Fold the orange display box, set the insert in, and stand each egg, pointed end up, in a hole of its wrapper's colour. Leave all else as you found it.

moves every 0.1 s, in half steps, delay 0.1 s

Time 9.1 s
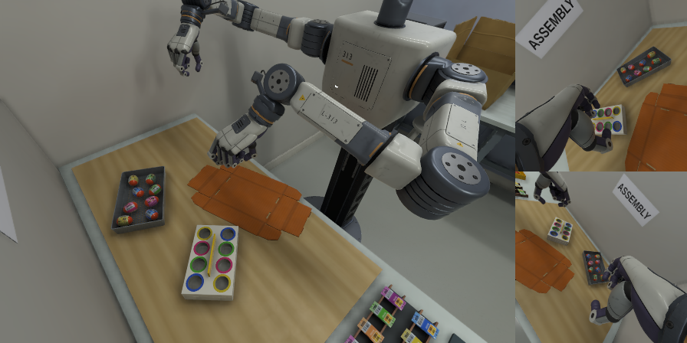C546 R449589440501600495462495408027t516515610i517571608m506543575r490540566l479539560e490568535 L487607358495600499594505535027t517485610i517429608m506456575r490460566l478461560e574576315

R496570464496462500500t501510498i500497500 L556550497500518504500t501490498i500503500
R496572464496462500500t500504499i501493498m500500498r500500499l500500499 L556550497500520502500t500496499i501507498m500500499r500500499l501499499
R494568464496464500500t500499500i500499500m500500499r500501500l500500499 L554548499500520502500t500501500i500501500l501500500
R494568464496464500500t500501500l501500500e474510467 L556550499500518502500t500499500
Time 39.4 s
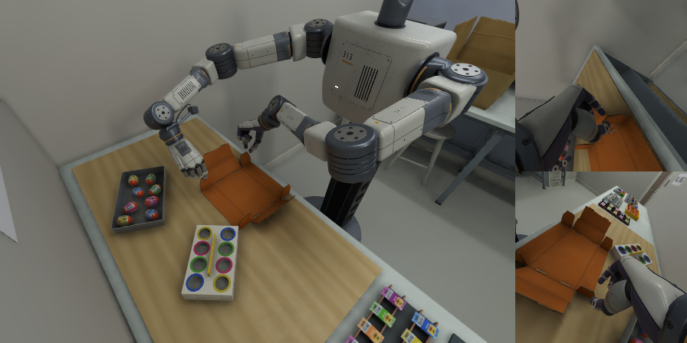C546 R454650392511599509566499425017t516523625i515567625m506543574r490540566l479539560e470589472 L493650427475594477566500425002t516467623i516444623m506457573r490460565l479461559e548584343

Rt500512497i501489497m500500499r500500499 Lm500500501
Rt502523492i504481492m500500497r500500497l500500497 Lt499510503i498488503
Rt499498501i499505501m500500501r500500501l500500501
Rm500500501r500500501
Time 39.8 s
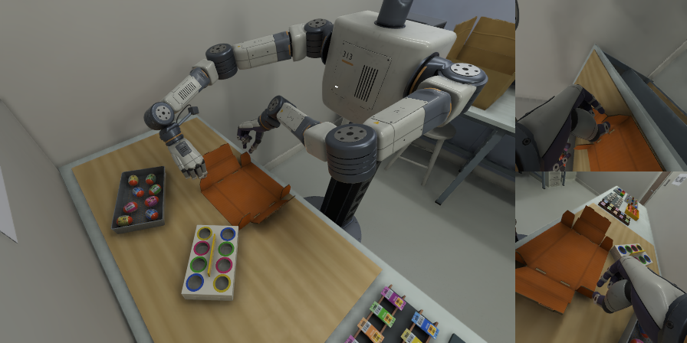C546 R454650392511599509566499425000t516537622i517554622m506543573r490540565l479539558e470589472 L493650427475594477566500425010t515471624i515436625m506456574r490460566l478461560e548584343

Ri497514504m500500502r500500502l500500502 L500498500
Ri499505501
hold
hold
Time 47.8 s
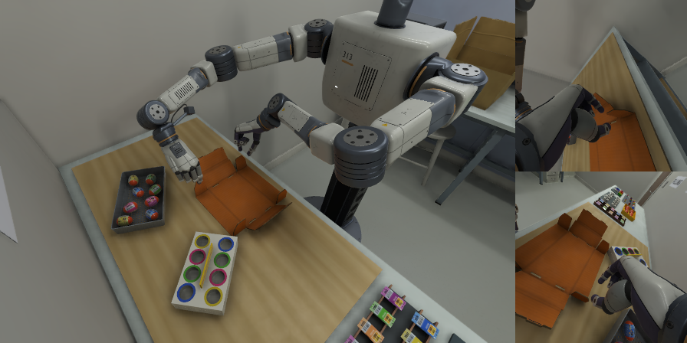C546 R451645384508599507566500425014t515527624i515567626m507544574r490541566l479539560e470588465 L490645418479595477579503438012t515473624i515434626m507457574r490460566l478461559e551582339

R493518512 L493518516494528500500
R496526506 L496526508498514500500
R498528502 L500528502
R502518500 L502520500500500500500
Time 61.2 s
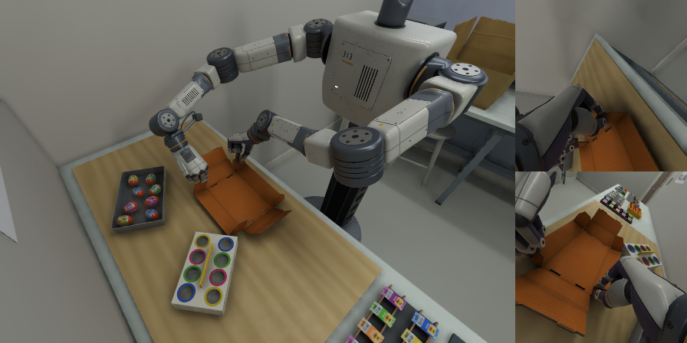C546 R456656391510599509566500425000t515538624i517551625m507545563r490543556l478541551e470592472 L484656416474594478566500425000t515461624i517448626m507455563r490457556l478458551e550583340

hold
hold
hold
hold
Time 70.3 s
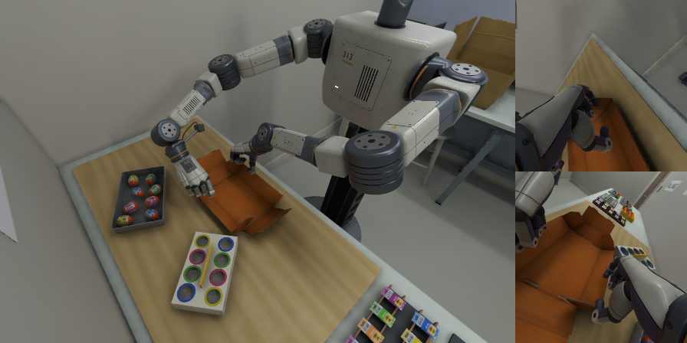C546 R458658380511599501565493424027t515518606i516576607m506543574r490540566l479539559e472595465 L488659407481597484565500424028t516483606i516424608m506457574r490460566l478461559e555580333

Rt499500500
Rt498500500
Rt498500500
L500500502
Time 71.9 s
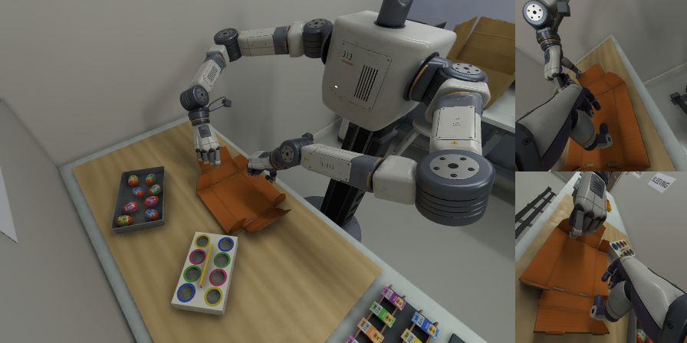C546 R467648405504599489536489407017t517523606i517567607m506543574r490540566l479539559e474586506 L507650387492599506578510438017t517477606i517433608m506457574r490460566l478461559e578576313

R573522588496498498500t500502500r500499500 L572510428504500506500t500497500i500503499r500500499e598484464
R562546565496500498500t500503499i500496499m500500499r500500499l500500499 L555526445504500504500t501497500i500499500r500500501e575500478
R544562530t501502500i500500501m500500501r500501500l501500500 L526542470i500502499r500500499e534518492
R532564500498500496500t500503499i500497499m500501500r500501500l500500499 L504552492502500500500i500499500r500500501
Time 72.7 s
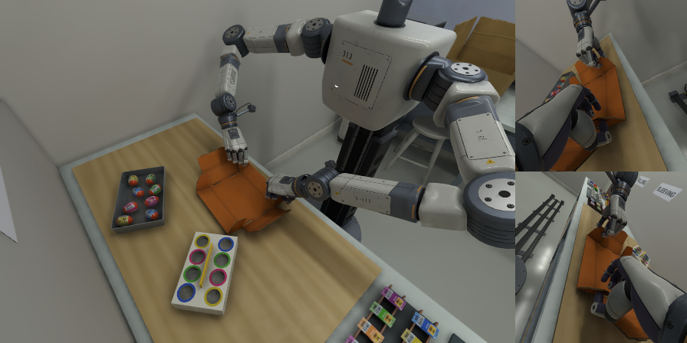C546 R488661416507599484536483408012t518528606i518566608m506543574r490540566l479539560e481588521 L518661376487599511577517439013t517473606i518434607m506457574r490460567l478461559e598581306

R537510452484502493500 L472516540509500514500
R528528460481500491500t500502498 L474530534513500515500t500499500
R515540475484500493500t500502498 L481534521513500513500
R511548489488500493500 L489536513511498511500
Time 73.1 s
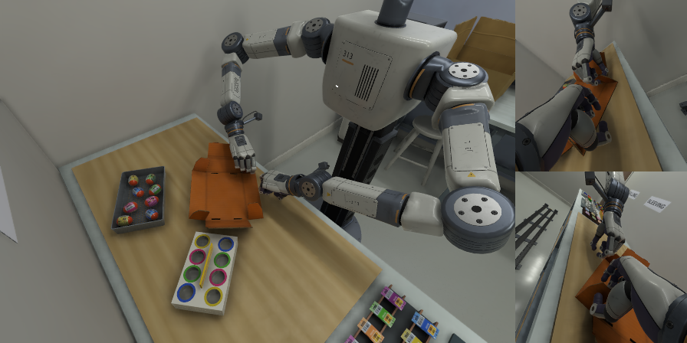C546 R494662406510596472535471411016t518525607i518567608m506546576r490540566l479539560e480593516 L512665384478596518575529440013t517473606i518434607m506456574r490460567l478461559e596593309

R510548503492500494500t499503499m500496497 L496530504507498510500
R502530506492502496500 L500518500
R494496508500500500500t500498503i500496497 L504488492498500498500
R491472513508500504500t501500503i501492496m500500499r500500498l500500499e488464507 L507464488494500492500
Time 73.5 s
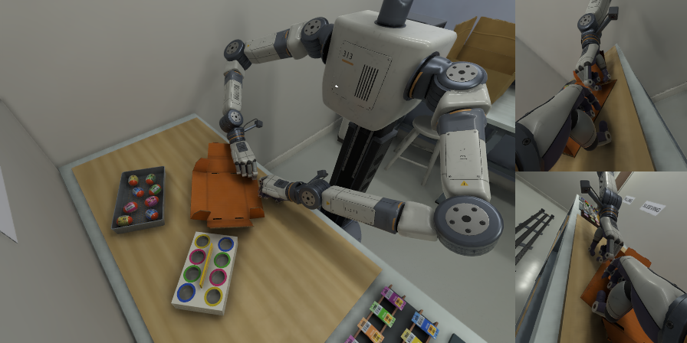C546 R496668405513594468534465413011t516531602i517571610m506543574r490540566l479539560e482600515 L511669385473594522574535442013t517473606i518434607m506457574r490460567l478461559e599601311

R485454517512500505500t501503502i502490496m500500497r500500497l501500497e487448511 L511448481491500490500
R481444523512500505500t501506499i502490496m500500497e493448516 L517444479491500488500
R475440523512498505500t500497501i499503501m500501502r500500501l500500501 L519440475491496488500
R467446520512496505500t499494502m500500502l500500502 L517444475493490488500e513444485
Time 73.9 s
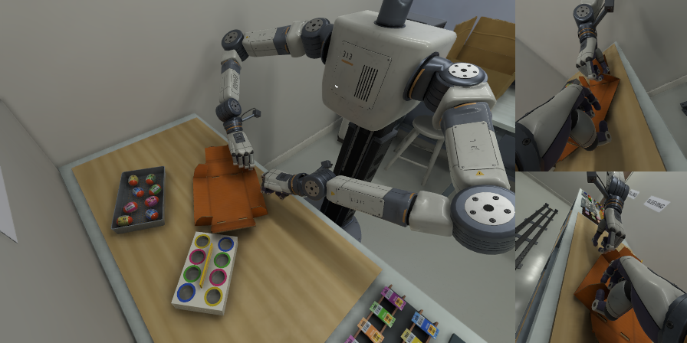C546 R492659409509597476536474410003t518534604i519560605m506543571r490540564l479539557e480591518 L514659381479596516576526440013t517473606i518434607m506457574r490460567l478461559e598590307

R454456495514490505500 L501452488495476490500e514492495
R446470469514482505500t500497501m500500501 L482462501496460492500e504538506
R439476447514476507500i500501500 L467468512498448496500e483564519
R438482439514476507500 L459470514498442498500e459560526
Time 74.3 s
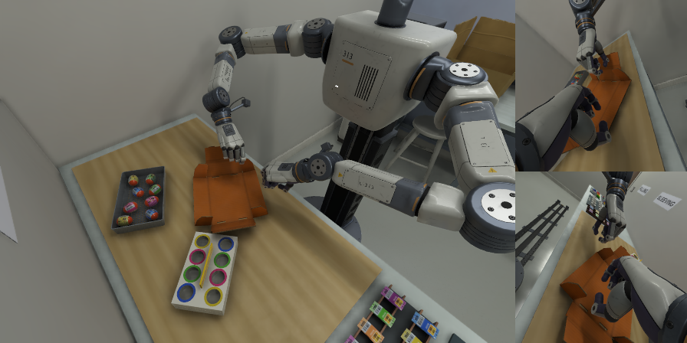C546 R483650407507599486545484412013t517527606i517567608m506543573r490540566l479539559e477587514 L514649379483598509588519457013t517473606i518434607m506457574r490460567l478461559e601587306

R438486435512478507500 L459476518500438498500e442554533
R440492437510482507500 L465482522500438500500e432550540
R444504435508488506500 L473496524498440502500e429552550
R446512431506494504500 L477508523498440502500e429556558
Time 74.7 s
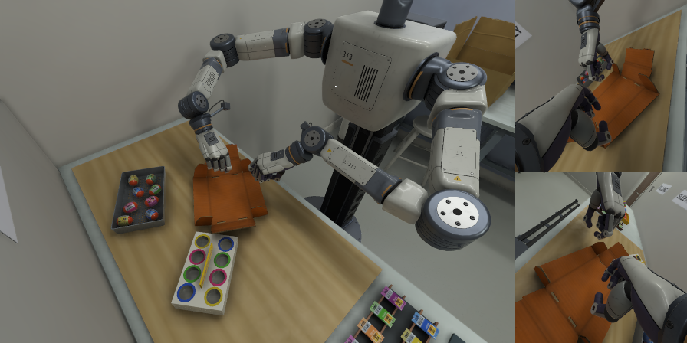C546 R470648395503600495558494419014t517527606i517568608m506543574r490540566l479539559e471587495 L506645382482598501598518498013t517473606i518434607m506457574r490460567l478461559e590599312

R446520431504498504500 L479518521498438504500e432558566
R446522433504500504500 L483522523496440504500e432554574
R446522433502500504500 L483522525496440504500e434550580
R450520437502500504500 L485520523498444502500e442544579
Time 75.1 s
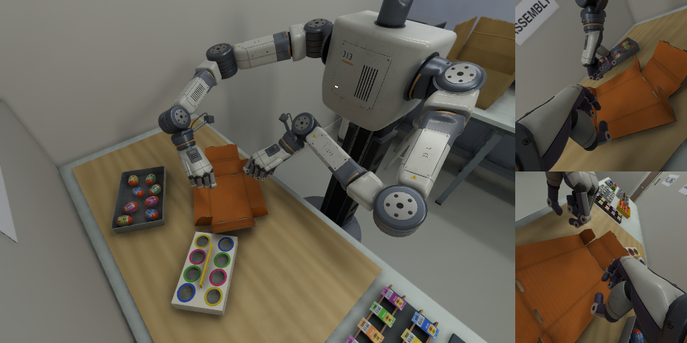C546 R459652380502600499560498420014t517527606i517568608m506543574r490540566l479539559e470590475 L502648386481598492589521540013t517473606i518434607m506457574r490460567l478461559e576610326

R468514460 L491514515498464502500
R487504485 L496506504498486500500
hold
hold
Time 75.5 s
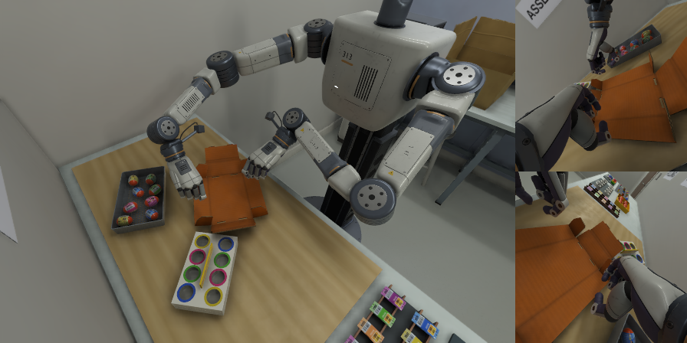C546 R453654373501600500560499420014t517527606i517568608m506543574r490540566l479539559e472591461 L500650388482597487578522558013t517473606i518434607m506457574r490460567l478461559e569616337

hold
hold
R498502498 L498502498
L498502498
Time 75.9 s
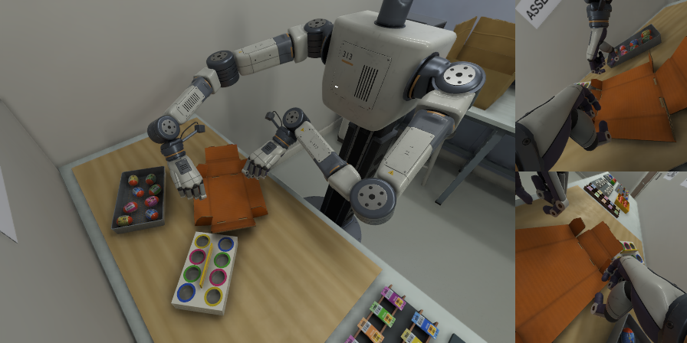C546 R453654373501600500560500420014t517527606i517568608m506543574r490540566l479539559e472591462 L500650389482597487578522558013t517473606i518434607m506457574r490460567l478461559e569616337

hold
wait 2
Rt501497504i499504506
Rt501487513i498515515
Rt501475517i497529516
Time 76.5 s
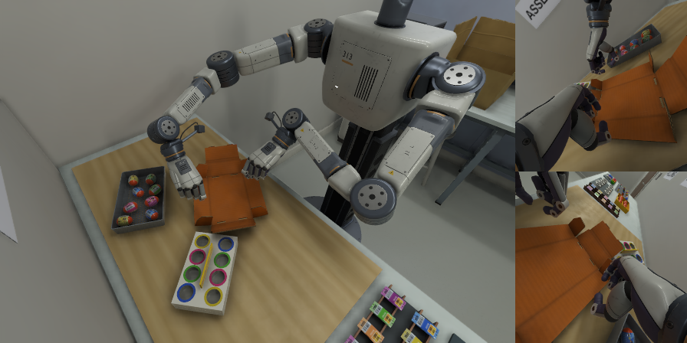C546 R453654373501600500559499420017t518525609i517570611m506543574r490540566l479539559e472591461 L500650388482597487578522558013t517473606i518434607m506457574r490460567l478461559e569616337

Rt498468513i499532509
Rt499474504
Rt497485499i501509499
hold
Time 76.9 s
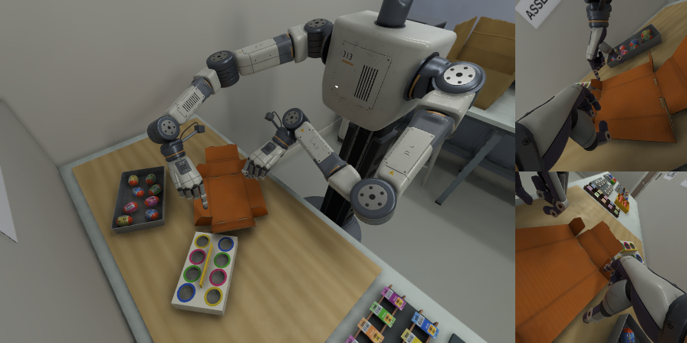C546 R453654373501600500559499420068t517492624i515605624m506543574r490540566l479539559e472591461 L500650388482597487578522558013t517473606i518434607m506457574r490460567l478461559e569616337

hold
Li500499500
Lt500505505i499492504m500499504
Lt500521514i498476509m499488524r499498514l501501506
Lt499543512i501456507m498454540r497476541l499495528
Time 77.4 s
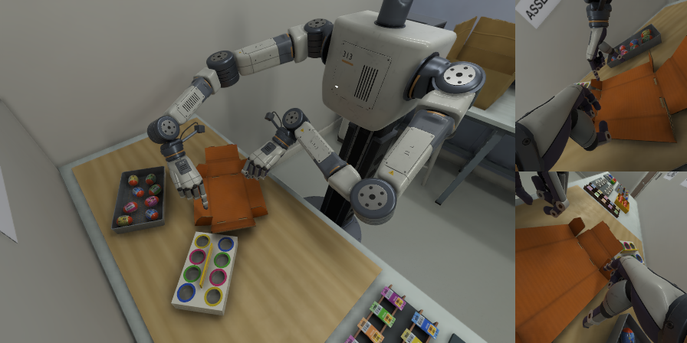C546 R453654373501600500559500420072t515488623i515606624m506543574r490540566l479539559e472591461 L500650388482597487578522558014t517473607i517432608m506456575r490460567l478461559e569616337

Lt496554497i503453498m498423530r496436545l495461545
Lt497542489i502463491m499425509r498419524l489422524
Lt498523486i504479491r500438501l491424500
Lt500508492l499451479
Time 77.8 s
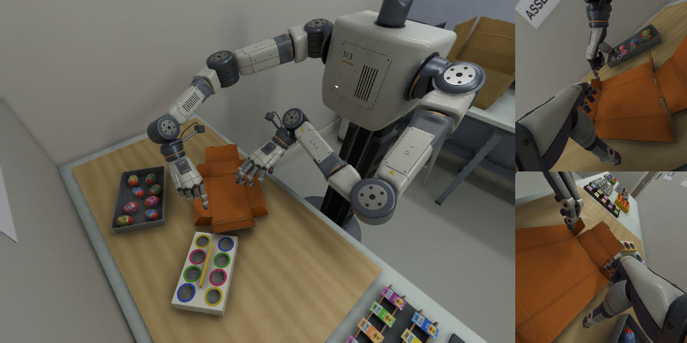C546 R453654373501600500559499420072t515488623i515606624m506543574r490540566l479539559e472591461 L500650388482597487578522558096t515528614i518380612m504387615r486404616l470426606e569616337

Li502497498r501487493l502486489
Lr500491495l501495494
Ll500496495
hold
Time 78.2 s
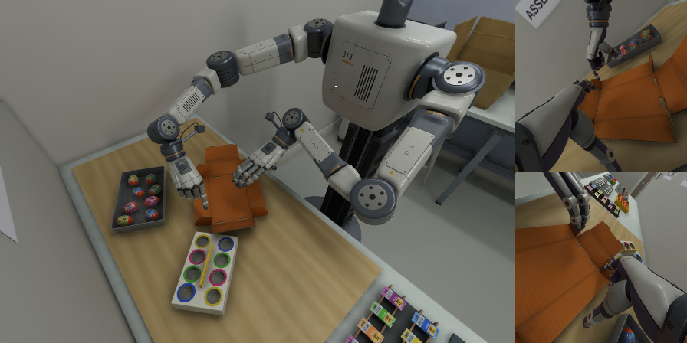C546 R453654373501600500559500420072t515488623i515606624m506543574r490540566l479539559e472591461 L500650388482597487578522558096t515536606i521371607m504370609r487372606l470378588e569616337

hold
Ll500499499
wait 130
R493502510500506500500t500510502i500490502 L496504496498506502500
R485504521500510500500t500516502i500483502 L490506493498514504500
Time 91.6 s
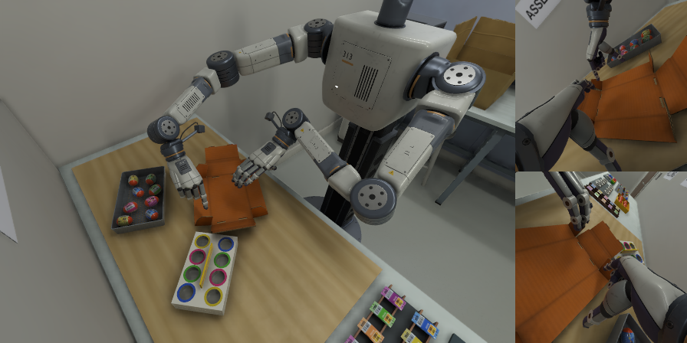C546 R453654373501600500559500420072t515488623i515606624m506543574r490540566l479539559e472591461 L500650388482597487578522558096t515536606i521371607m504370609r487369604l469375583e569616337

R480506527500514500500t500514501i500484501 L488506493498518506500
R479506525500514500500t500510500i500489500 L488506493498518506500
R479506523500514500500t500508499i500489500 L490506493498518506500
R481506523500512500500t500510500i500489500 L490506493496518506500
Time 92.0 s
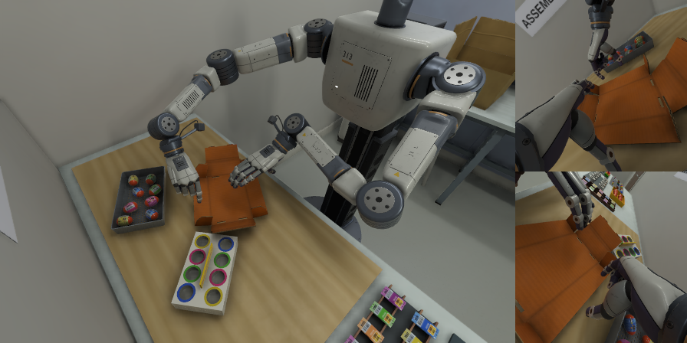C546 R449655378500600500552500415047t515504625i515588625m506543574r490540566l479539559e471591467 L497651387477597488584526548096t515536606i521371607m504370609r487369604l469375583e571615333

R479506523500512500500t500510500i500496500 L490506493496516506500
R479506525500512500500t500504500i500496500e495494524 L490506493498516506500e513486479
R479506525500514500500t500502500 L490506493498518506500
R481504523500514500500t500502500 L490506493498518506500
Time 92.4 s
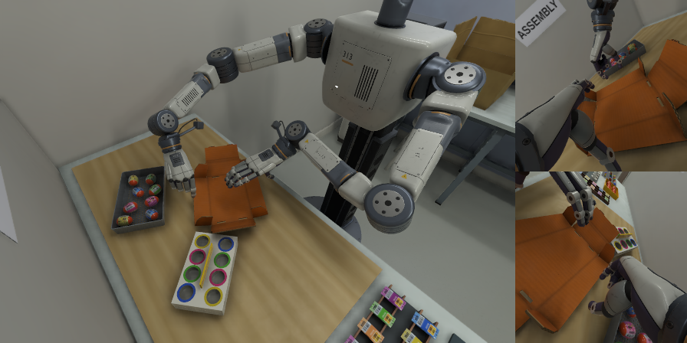C546 R445657383501600500544500410032t515514625i515579626m506543574r490540566l479539559e470591472 L495653386472595489588531537096t515536606i521371607m504370609r487369604l469375583e574613329

R481504523500514500500t500500499i500498500 L492506494498516506500
R481504523500512500500t500506499i500493499m500500499l500500499 L492506494498516506500
R481508523500512500500t500501500i500499500m500500501l500500501 L492508494498516506500
R483510519500510500500t500501500i500501500m500500501l500500501 L492510494498514506500
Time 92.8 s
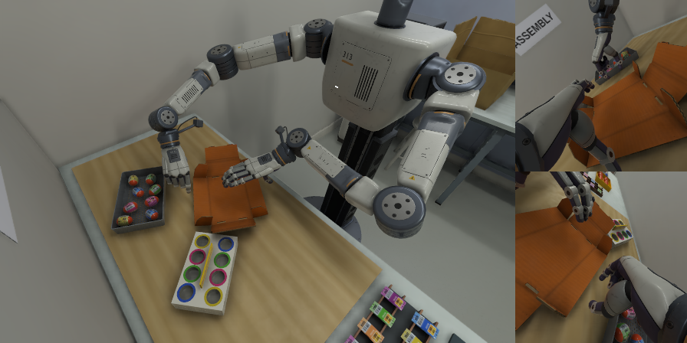C546 R441658388500600500535500406028t515516624i515575625m506543574r490540566l479539559e470591477 L493654384466594491590535526096t515536606i521371607m504370609r487369604l469375583e578611325

R491516513500508500500l500500501 L496514496498510508500
R496522508 L498518498498506508500
R500526504 L498522498498502508500
R502526500 L498522498499500510500e508514506
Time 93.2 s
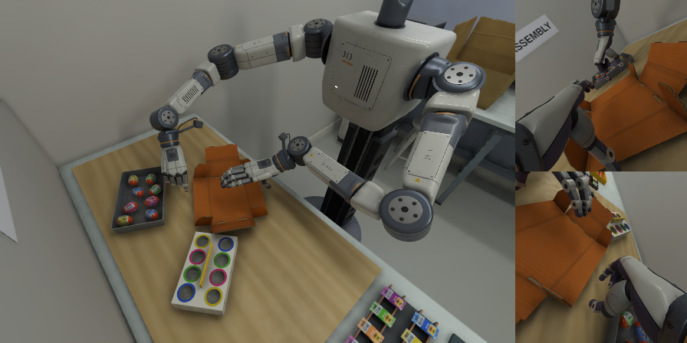C546 R439661391501600500530500405028t515517624i515576626m506543575r490540566l478539560e470593479 L491657384461592492590540518096t515536606i521371607m504370609r487369604l469375583e581612324

R504528500 L500522500499500510500
R504528502 L500520500499500510500
L500516500
R500506500
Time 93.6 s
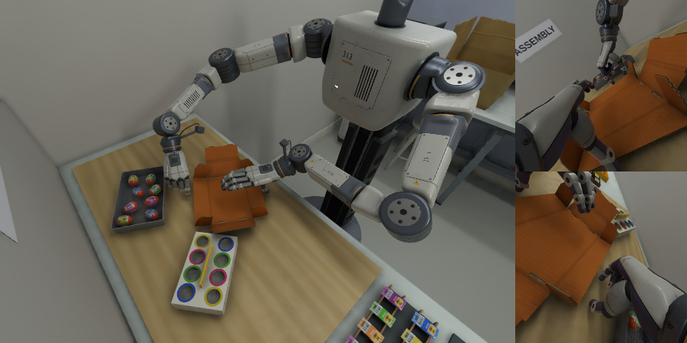C546 R439667391501600500530500405028t515517624i515576626m506543575r490540566l478539560e471595479 L491661383455589492587546517096t515536606i521371607m504370608r487369604l469375583e583615325

hold
hold
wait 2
L500498500
R502498500 L502498502
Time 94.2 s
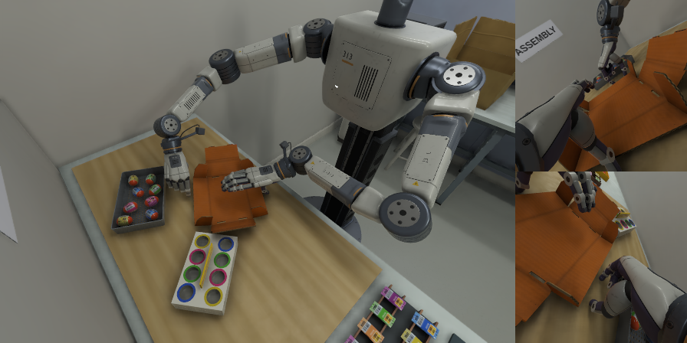C546 R439667391501600500530500405028t515517624i515576626m506543575r490540566l478539560e471596478 L491662383454588491587547517096t515536606i521371607m504370608r487369604l469375583e583616325

hold
hold
hold
R508498502 L492498498
R518496505 L484496497
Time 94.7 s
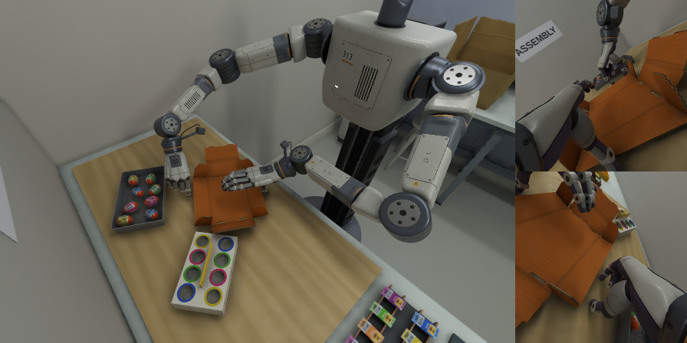C546 R440667391500600500530500405028t515517624i515576626m506543575r490540566l478539560e471596479 L491661384454588491587547517096t515536606i521371607m504370608r487369604l469375583e583616325

R522490505 L480488497
R520484505 L484484497500500498500
R516480503e495480514 L484482497500500496500
R516478503 L482482495502500494500
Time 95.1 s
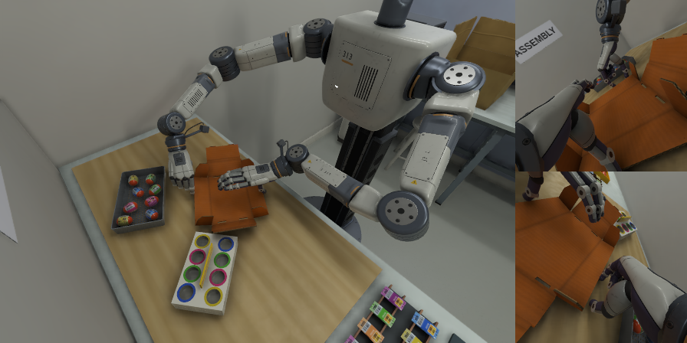C546 R444665392500600500530500405028t515517624i515576625m506543575r490540566l478539560e471594482 L488660383455589491587546517096t515536606i521371607m504370608r487369604l469375583e581614325

R516478503 L480484495501500490500
R520482505 L478486495501500488500
R522482505 L474492496503500486500e470470502
R524486505 L472494496503500486500
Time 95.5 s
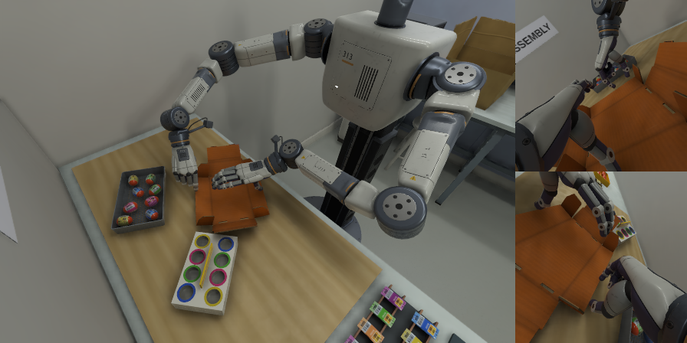C546 R447661393500600500530500405028t515517624i515576626m506543575r490540566l478539560e470591486 L484656382460592492590540518096t515536606i521371607m504370608r487369604l469375583e577611325

R524490505 L472498496503500486500
R526492504 L472502494503500486500
R526494504 L472504494503500486500
R524498505 L474506496501500488500
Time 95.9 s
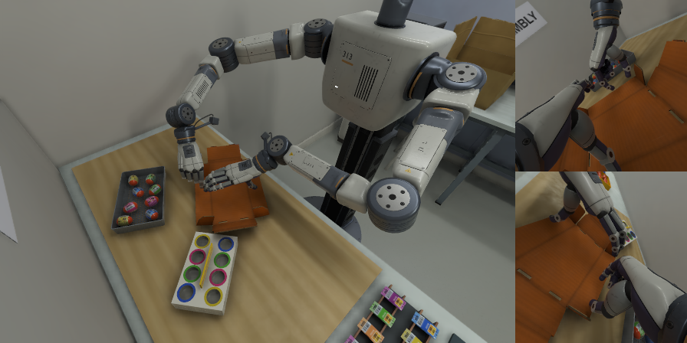C546 R452658394500600500530500405028t515517624i515576626m506543575r490540566l478539560e470589489 L478656381470595494593530519096t515536606i521371607m504370608r487369604l469375583e571605327

R516500503 L484504497502500492500
hold
hold
hold
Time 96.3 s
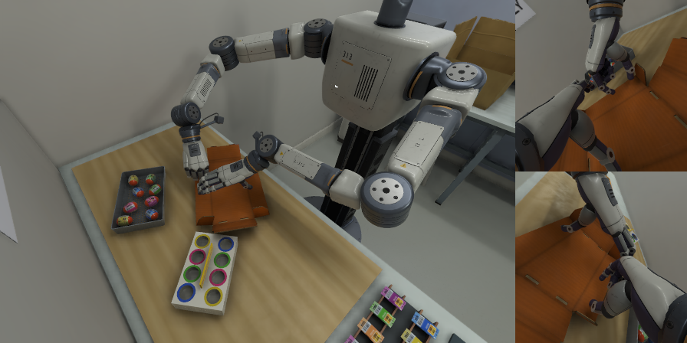C546 R456658394500600500530500405028t515517624i515576626m506543575r490540566l478539560e470589491 L475657381477597496595524519096t515536606i521371607m504370608r487369604l469375583e568604328

R468504494 L536498506497500514500
R437510490500502500500 L573496512494500526500e557532475
R433518486 L583502513494502530500e565540476
R445522487 L569508510496502528500e559540485
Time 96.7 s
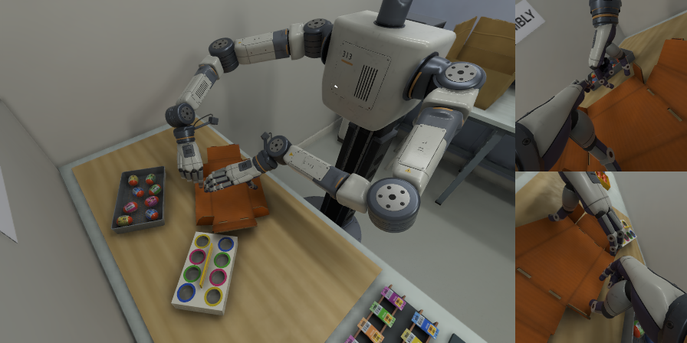C546 R449659393501600500529499404028t515517624i515576626m506543575r490540566l478539560e470590488 L481657382468594494593533518096t515536606i521371607m504370608r487369604l469375583e574607326

R464528494 L549516509497500522500
R480530497 L526518506497500516500
R494528500 L510520505497500510500
R500522500 L502518502498500508500
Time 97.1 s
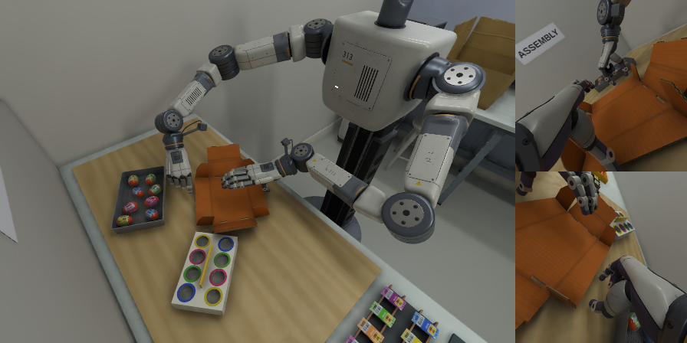C546 R441664392501600500529500404028t515517624i515576626m506543575r490540566l478539560e471594481 L491659383452587491586548517096t515536606i521371607m504370608r487369604l469375583e583614324

R508510502 L494510498
R516504503 L488504497
R516500503 L486498497
R514502503 L486498499
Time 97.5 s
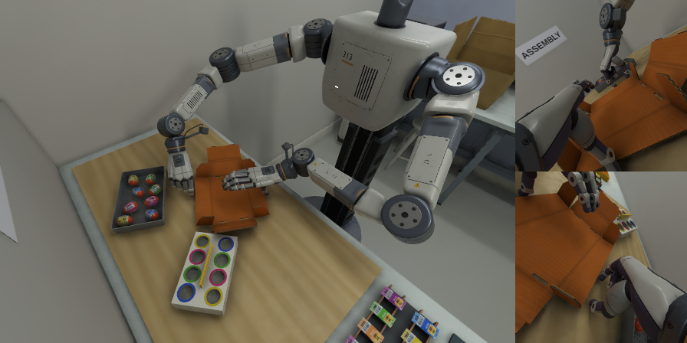C546 R443667392501600500529500404028t515517624i515576626m506543575r490540566l478539560e471595481 L490661383449586491584552516096t515536606i521371607m504370608r487369604l469375583e584617325

R510502503 L490500499
Ri500501500
Ri501501500 Lt501499501
hold
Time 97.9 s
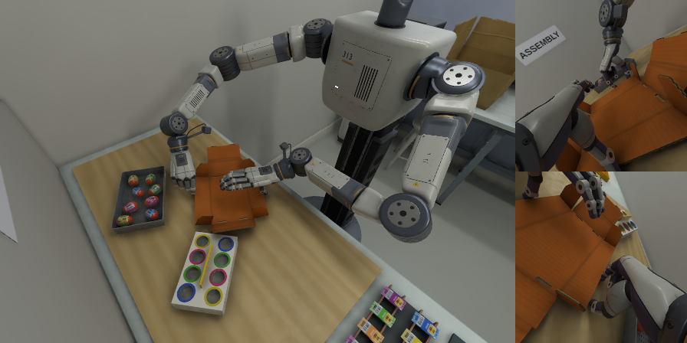C546 R444667392500600499528499404028t515517624i514576625m506543575r490540566l478539560e471595483 L489661383450586491585551516096t514537605i521371607m504370608r487369604l469375583e584616325

L496500498
R512502499e498492502 L492500498t501499502
R516500501i502502500 L488498497
R518496501 L488494497t502498502
R518490501 L488490495
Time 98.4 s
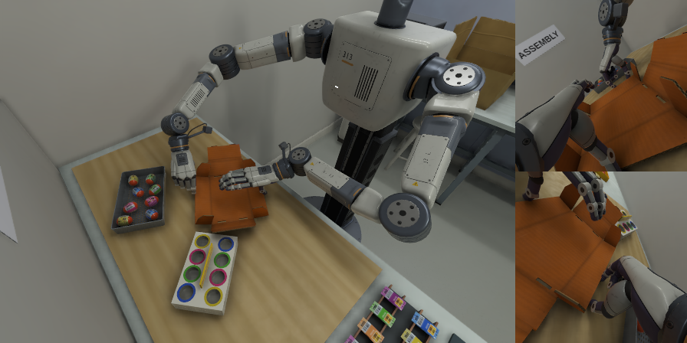C546 R445667393500600499528499404028t515517624i514576625m506543575r490540566l478539560e471594484 L488660383450586491585551516096t515537606i521371607m504370608r487369604l469375583e583616325

R508482502 L490488497500500498500t501499501e490486497
R510478501 L490482497500500496500e486480497
R512478503i500499500 L486480499500500494500t499501500e484480497
R512480503i499499500 L486484499502500494500t499501499e484482499
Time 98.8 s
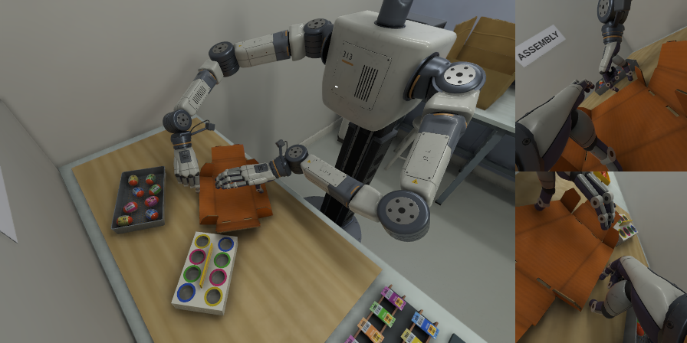C546 R448663393500600500529500404028t515517624i516577625m506543575r490540566l478539560e471592486 L486657382452587491586549516096t516535607i521371607m504370608r487369604l469375583e581614325

R508488502 L488488499502500496500
hold
hold
hold
R494500498504502494500t500504500i500496500m500500499l500500499 L514500501500500498500t500492507i500512510m500512510r500512510l503510511
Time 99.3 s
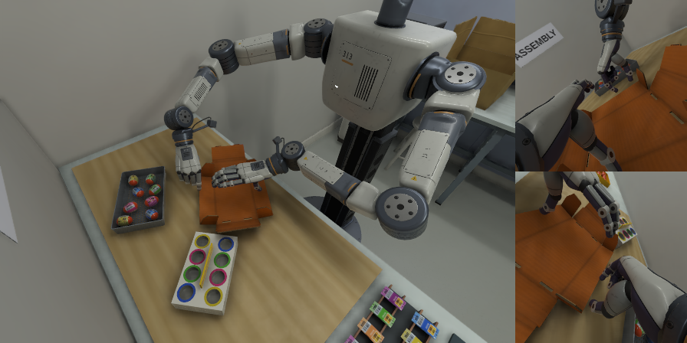C546 R449661393500600500529500404028t515517624i515577625m506543575r490540566l478539560e470590487 L484656382454588492587547516096t516536606i521371607m504370608r487369604l469375583e579611325

R490500497505502488500t501517497i502484497m500500497r500500498l501500498 L526500504t500488510
R486500495505502484500t500507499i501493499m500500499r499500500l501500499 L532500504500502496500i500512510m500513510r500513510l502511511
R488500495503500484500t499497501i499503501m500500501r500500501 L530500504502502496500t500492505i500513508m500513508r500513508l500511509
R486500497505500484500t499491502l500500501 L530500504502502496500t500495503i500513508m500513507r500512507l500511508
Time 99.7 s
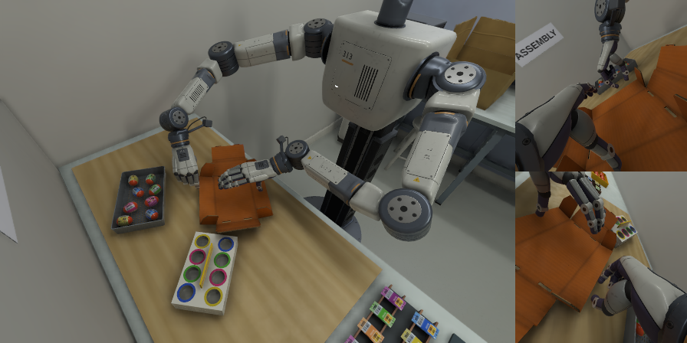C546 R448661393508600502528500404012t516528623i516566624m506543572r490540565l479539559e470591483 L488655383455589492588546516096t515526615i521382617m504381618r487380614l472385594e581611324

R488500497505502484500 L532500506502502496500t500496502i500513506m500513504r500512505l500510507
R488500495505502484500 L532500506t500496502i500506503m500505502r500510503l500505503e510496491
R488500495505500484500 L530500504500500496500t500495503i500504502m500503501r500503501l500503502
R488502495505500484500 L528500504500500496500t500492505i500503501m500503501r500503500l500503501
